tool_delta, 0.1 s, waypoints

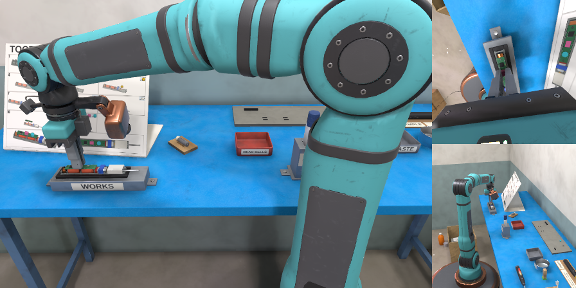R -322 396 562, 0 100 0, -1 0 100, 8. Camera 460, 0 53 85, 100 0 0

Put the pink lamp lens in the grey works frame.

R500500498500500500492
